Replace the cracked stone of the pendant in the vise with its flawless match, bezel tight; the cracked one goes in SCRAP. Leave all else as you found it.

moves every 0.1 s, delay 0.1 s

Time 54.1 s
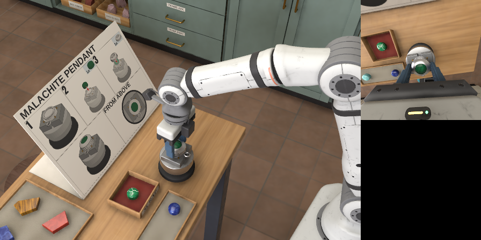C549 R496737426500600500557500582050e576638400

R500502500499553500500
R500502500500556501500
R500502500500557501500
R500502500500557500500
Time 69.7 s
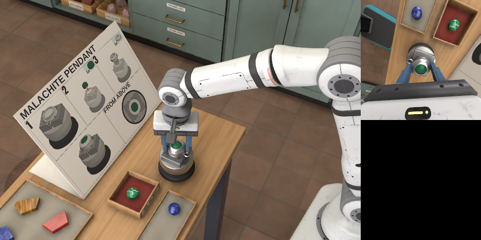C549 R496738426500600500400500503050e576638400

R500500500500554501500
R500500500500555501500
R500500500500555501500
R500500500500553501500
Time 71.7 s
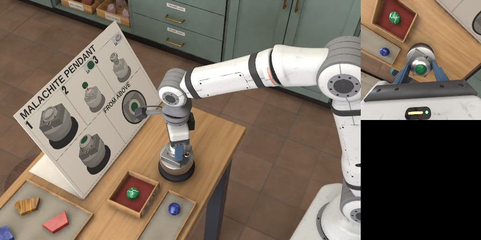C549 R496738426500600500472500596060e576638400

R500499500500446500500
R500500500500446500500
R500500500500446500500
R500500500501446500500
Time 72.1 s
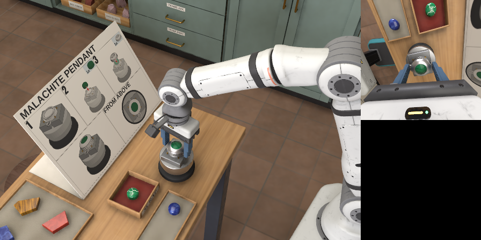C549 R496738426500600500413500549060e576638400

R500500500501446500500
R500500500500446500500
R500500500500446499500
R500500500500446499500
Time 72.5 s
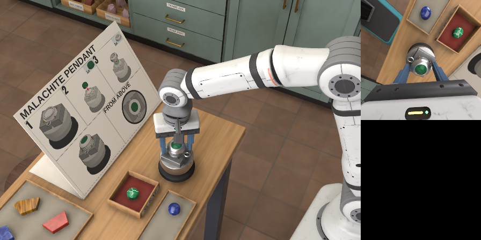C549 R496738426500600500403500474060e576638400

R500499500500446500500
R500499500500446500500
R501500500500446500500
R500500500500445500500
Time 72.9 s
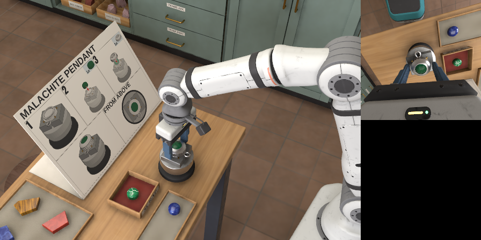C549 R496738426500600500449500414060e576638400

R500500500500446500500
R500500500501446500500
R500500500501446499500
R500499500500446499500
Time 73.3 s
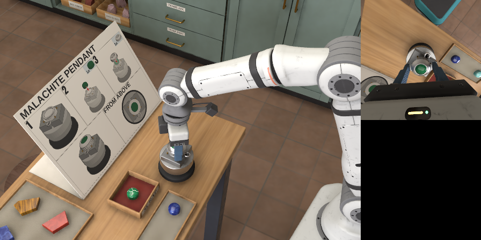C549 R496738426500600500524500403060e576638400

R500500500500447500500
R501500500500451500500
R501500500500458500500
R500500500500475500500
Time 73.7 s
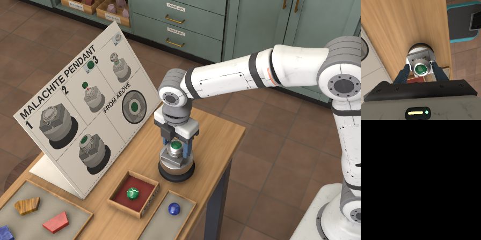C549 R496738426500600500579500439060e576638400

R500500500500491500500
hold
hold
R500500500500500500460
R500500500500500500460
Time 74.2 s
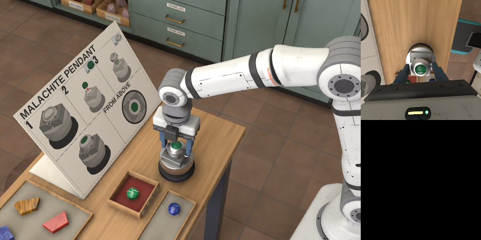C549 R496738426500600500594500465060e576638400

R500500500500500500460
R500500500500500500460
R500499500500500500490
R500499500500500500490
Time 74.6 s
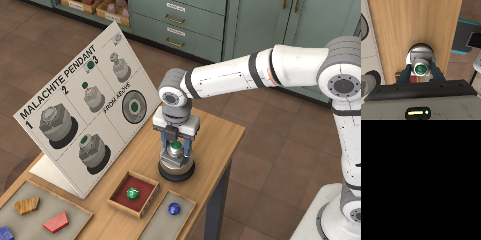C549 R496738426500600500594500466050e576638400

R500499500500503500490
R500499500500517500500
R500500500500534500500
R500500500500548500500
R500500500500555500500
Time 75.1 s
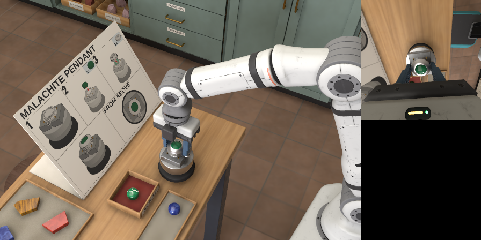C549 R496738426500600500587500451050e576638400

R500500500500557500500
R500500500500558501500
R500500500500558501500
R500500500500558500500
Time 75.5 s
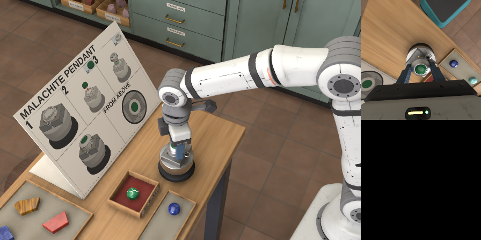C549 R496738426500600500518500402050e576638400

R500500500500558500500
R500500500500558500500
R500500500500558500500
R500500500500558500500
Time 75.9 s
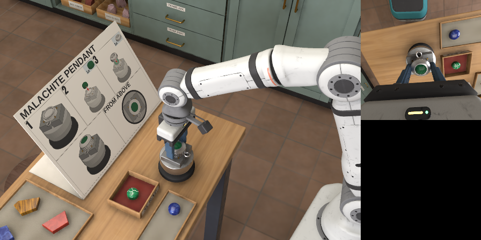C549 R496738426500600500448500415050e576638400

R500500500500558500500
R500500500500558501500
R500500500500558501500
R500500500500558500500
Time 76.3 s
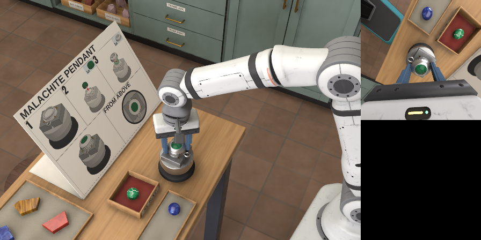C549 R496738426500600500400500491050e576639400

R500500500500558501500
R500500500500558501500
R500500500500558501500
R500500500500556501500
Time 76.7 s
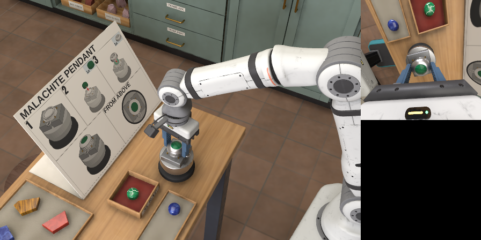C549 R496738426500600500426500568050e576639400

R500500500500545500500
R500500500500531500500
R500500500500516500500
hold
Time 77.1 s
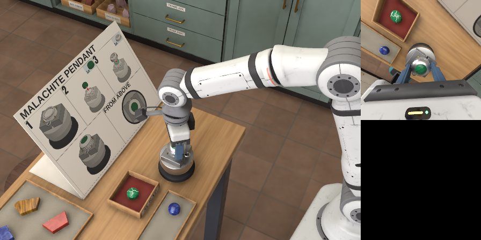C549 R496738426500600500480500598050e576639400

hold
R500500500500501500530
hold
hold
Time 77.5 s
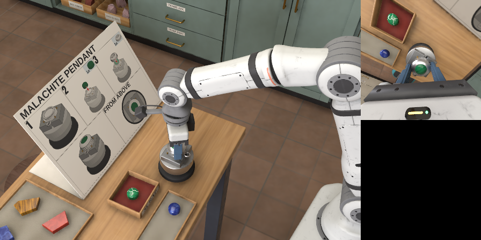C549 R496738426500600500485500599050e576639400

hold
hold
hold
hold
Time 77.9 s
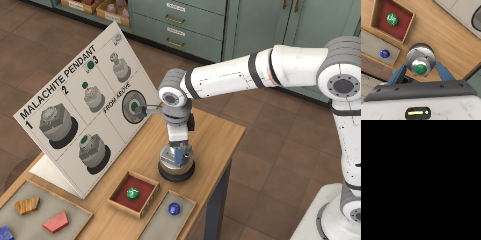C549 R496738426500600500486500599080e576639400

hold
R500497500
R500486500
R502473499501500501500
R508463497502500503500
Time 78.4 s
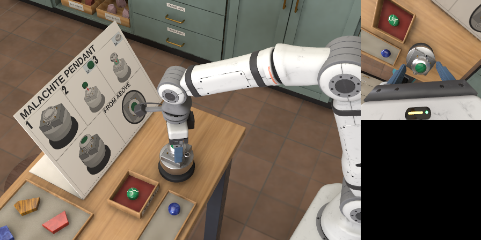C549 R495735426500600500486500599080e576638400

R516460495502500506500
R526465491504500511500
R534472488505500516500
R539477486506500518500
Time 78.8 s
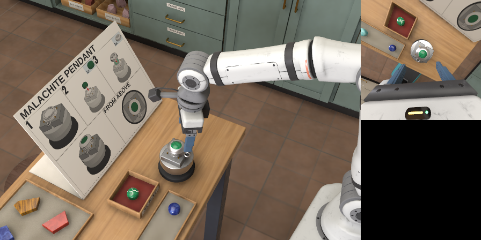C549 R501721424491600503486496599080e591633395

R538480487506500517500
R530485490505500513500
R521489493503500509500
R510495497
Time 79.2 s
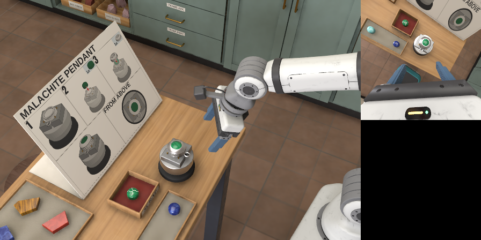C549 R517712419466593512489484598080e620631385

R504498499500500501500
hold
R500500500
hold
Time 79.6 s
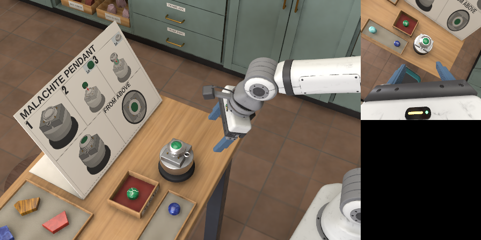C549 R519711418464593512489483598080e626632383

hold
hold
hold
hold
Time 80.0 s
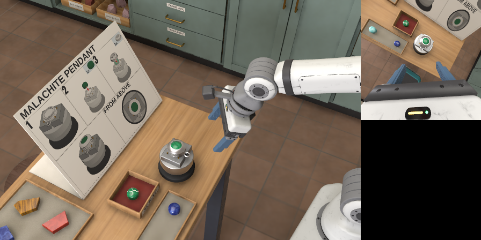C549 R519711418464593512489483598080e626632383

hold
hold
hold
hold
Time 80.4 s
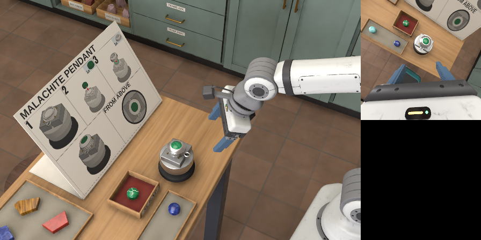C549 R519711418464593512489483598080e626632383

done
